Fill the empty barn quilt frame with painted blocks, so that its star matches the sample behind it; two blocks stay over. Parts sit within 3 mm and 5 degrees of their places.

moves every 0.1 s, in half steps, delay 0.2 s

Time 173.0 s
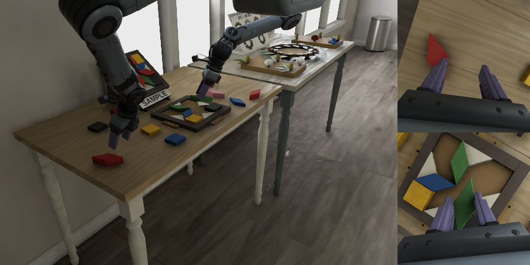C529 R501634571455589496491500600039e599558615 L427638482464592518544500590060e450520414

R503520479500496500500 L474512478
R502508493500498500500 L489506493
L499502498
hold
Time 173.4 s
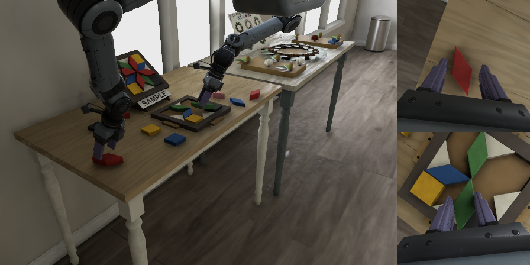C529 R502638565455589494487500599039e599560613 L420641476464592517542500591060e451519413

hold
R498502501
R498504501 L500502500
R500506500 L500504500
R500508500 L501506502
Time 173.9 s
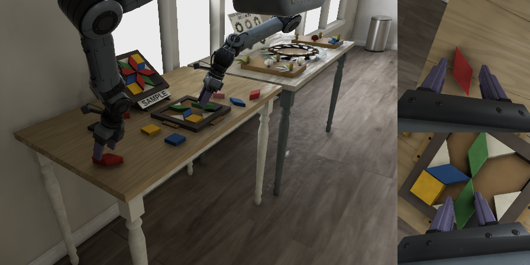C529 R502638566455589494486500599039e599560613 L420641476464592517542500591060e451519413

R500510500 L501506502
R500510500 L500506500500498503500
R500510500
R502510499 L502504499500500500500
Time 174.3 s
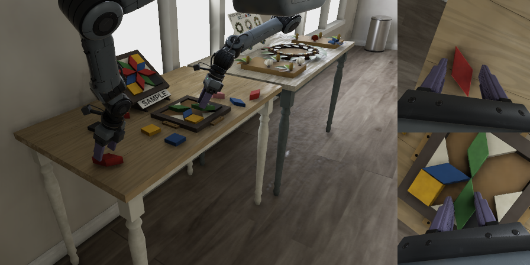C529 R502640566455589494486500599039e598560612 L420642476463591517542500591060e451520413

R499510498 L500504500
R500510500 L500506500
R500510500 L500506500
R503510500 L500504500
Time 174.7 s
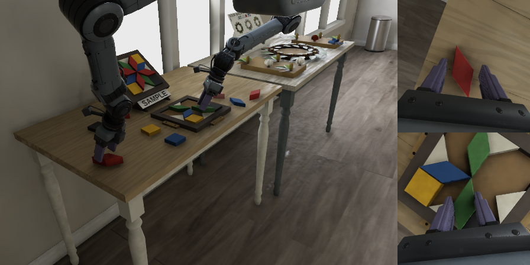C529 R502642566455589494486500599039e598561612 L420643476463591517542500591060e451521414

R500508500 L500502500
hold
hold
hold
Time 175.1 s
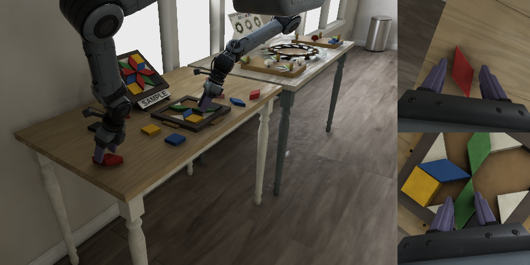C529 R502644566455589494486500599039e598561612 L420644476463591517542500591060e451521414

R500502500500500500515 L500500500500500500470
R500502500500500500510
hold
hold
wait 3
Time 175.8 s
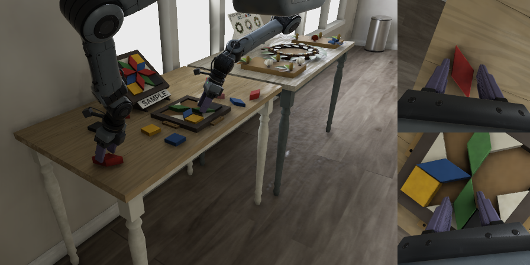C529 R502644566455589493486500599049e598561612 L420644476463591517542500591040e451521414

hold
R500490500 L500490500
R500474500 L500474500
R505466506500504500500 L505462506500502500500
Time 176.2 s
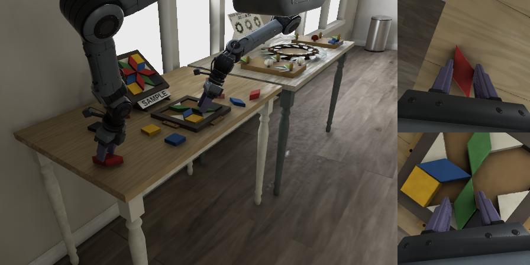C529 R502643566455589494486500599049e598561612 L420643476463591517542500591039e451521414

R517472514502508499500 L517460520500506500500
R536484527500516497511e539490506 L535462539500514500500
R555494540500526497500 L554468559500520500500
R571500550501532494500 L568478576500526500500
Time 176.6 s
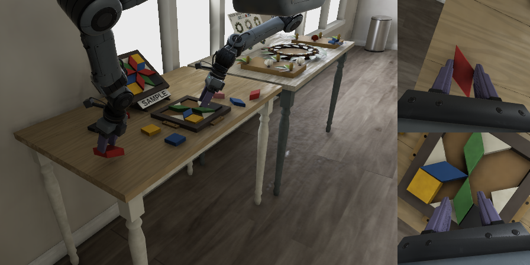C529 R506637569455589497493500600049e603559614 L424635480464591519547500589039e451517412

R581500560501536494500 L579492588500530500500e486530533
R585500564499540496500 L583498593500530500500e482538544
R588502565499542496500 L587500594500530500500
R583504561499540496500 L587500594500532500500
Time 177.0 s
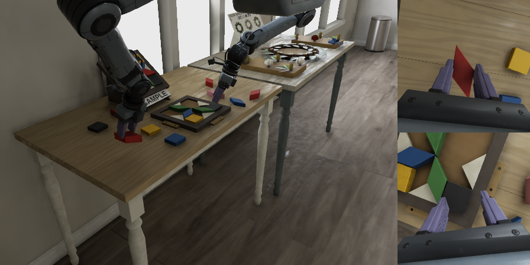C529 R523637581459591508520500598060e618552616 L441632499468591526564500577039e448522418

R575510555499534496500 L585500593500532500500
R560516544499528496500 L585500593502532499500
R544518531499520496500 L585500593502532499500
R525512518500512497500 L584500591500532500500
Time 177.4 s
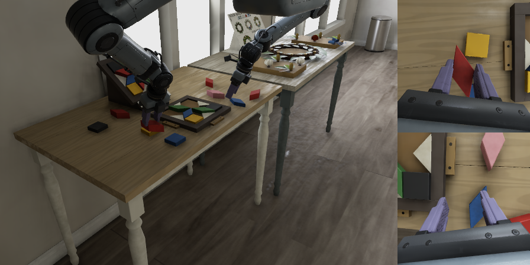C529 R540639593466592517545500589060e629545618 L460632519476591533581500559039e446534431

R509506508 L585500593500532500500
L585500593500532500500e504544596
L584500591500532500500
L582502585500530500500
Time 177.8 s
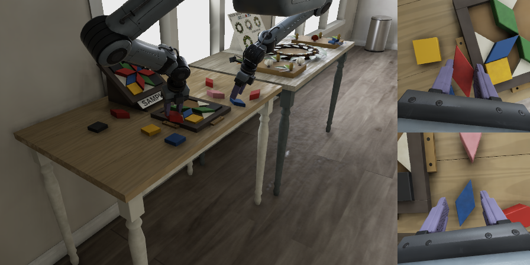C529 R543641595468593519550500587060e631544618 L479632540484591538593500537039e447545450

L575508578499526498500
L561512564499522498500
L543512545500516500500
L523510525500510500500
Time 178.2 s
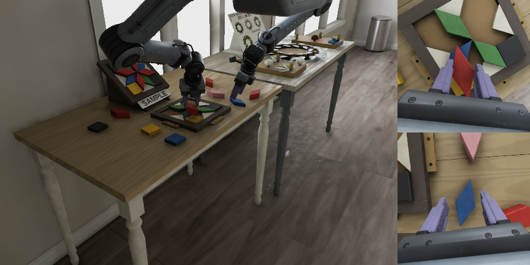C529 R543641595468593519550499587060e631544618 L495634557493591540598500518039e451552469

L509504508
hold
hold
hold
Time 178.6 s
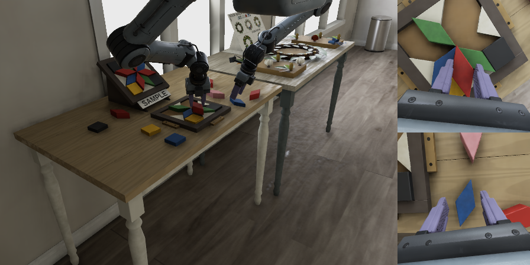C529 R543641595468593519550500587060e631544618 L498635560494591540599500513039e453553472

hold
R500504500 L500502500
R500508500 L500506500
R502510499 L500508500
R500510500 L502510499
